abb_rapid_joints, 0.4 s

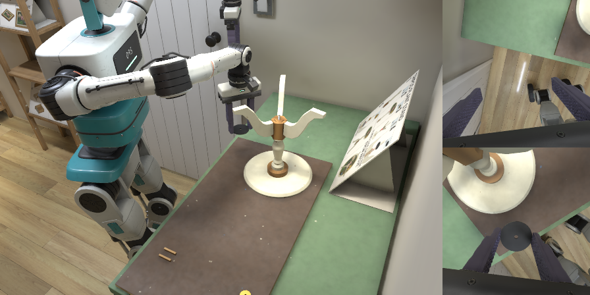R joints 104 6 -109 79 -72 77 -48, 474 8 950, -2 -1 -100, -90 -44 2, 57. L joints -30 135 35 102 127 -80 34, 432 297 1098, 0 0 -100, 0 -100 0, 128. Torso joints 383. Base. Camera 598 -972 1652, -15 77 -62, 99 14 -8
T_ROB_R: MoveAbsJ [103.6,5.9,-108.9,78.5,-71.9,77.0,-48.2], vmax, fine, tool0;
T_ROB_R: g_MoveTo 56.5;
T_ROB_L: MoveAbsJ [-29.5,135.4,35.3,102.3,127.2,-79.6,34.2], vmax, fine, tool0;
T_ROB_L: g_MoveTo 128.0;
Set_torso [383.5];
Set_base [0.0,0.0,0.0];

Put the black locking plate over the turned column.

T_ROB_R: MoveAbsJ [107.9,7.2,-103.1,69.6,-68.7,87.7,-71.0], vmax, fine, tool0;
T_ROB_R: g_MoveTo 46.4;
